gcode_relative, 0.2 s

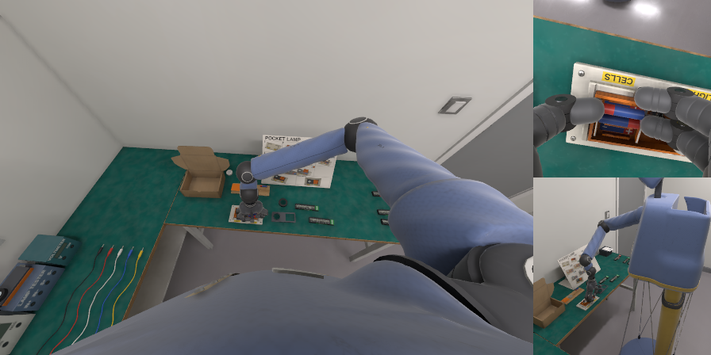R 503 35 28, 0 1 -100, 2 100 1, 30, tips 0 -28 159, 15 20 158, -15 29 161. Base. Head -5 55. Camera 129 -10 935, 57 -5 -82, -9 -100 0

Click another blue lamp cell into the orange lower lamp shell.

G91 G1 X-0.1 Y0.0 Z1.2 A0.0 B0.0 C0.0 S15.4
